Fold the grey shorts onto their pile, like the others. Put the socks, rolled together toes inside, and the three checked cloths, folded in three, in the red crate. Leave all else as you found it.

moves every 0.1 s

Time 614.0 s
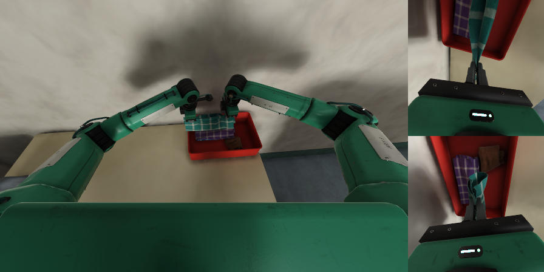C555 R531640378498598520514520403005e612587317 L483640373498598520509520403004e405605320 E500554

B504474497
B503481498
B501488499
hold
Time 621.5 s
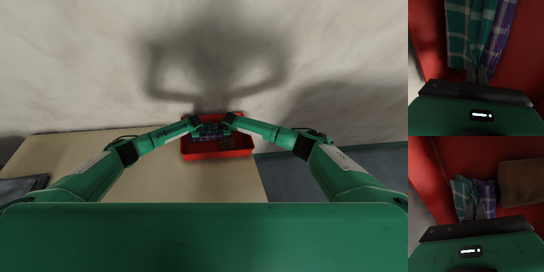C555 R534695396497592538507538408005e596612312 L486697394496592538505538408004e420622313 E500554

R500503495 L500503496
L500501498
hold
hold
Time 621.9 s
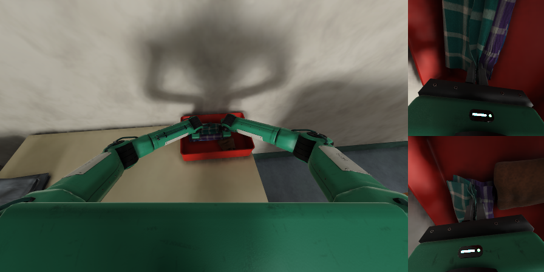C555 R534696395497592538507538408005e597612312 L486698394496592539505539408004e420623313 E500554

hold
L499499499
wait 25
R500499498499500500510 L500499497499500500505
R500498496498500500515 L500498496498500500515
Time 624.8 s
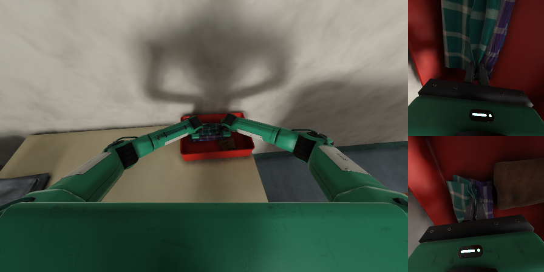C555 R534696395497593538507538408005e597612312 L486698394496592538505538408009e420623313 E500554

R500497496497500500500 L500498496497500500500
R500497496497500500524 L500498496497500499509
R500497496497500500500 L501498496497500499500
R500498496497500499533 L500498496497500500510
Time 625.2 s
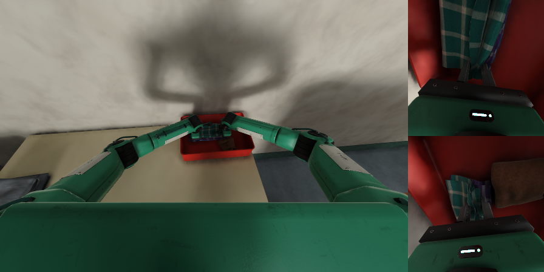C555 R534695394496594533507533406036e597612312 L486697392497594533505533406037e420623313 E500554

R500498496497500499500 L500497496496500500500
R500498496497500500500 L500497496497500499500
R501497495498501500500 L500497495498500499500
R501496493498500499500 L500497493498500500500
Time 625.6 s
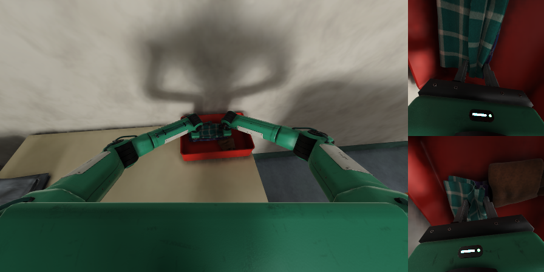C555 R534695392497595530507530405038e597611312 L486697391497596529506530405039e420622313 E500554

R501494490498500499500 L501494490498500500500
R501491487498500500500 L501491487498500500500
R501487485497500500500 L501487485497500500500
R502484486497500500500 L501483485497500500500
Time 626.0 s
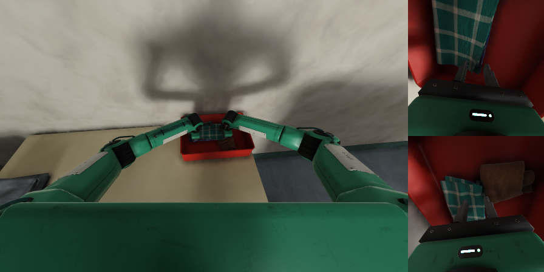C555 R535691387498597525507526404038e600610312 L487693385497597525505526403039e417622313 E500554

R501482488497500500500 L501481488497500499500
R501481491e507490503 L501480490
R500480492498500499500 L501479492498500500500
R501480492 L500478492e495491506
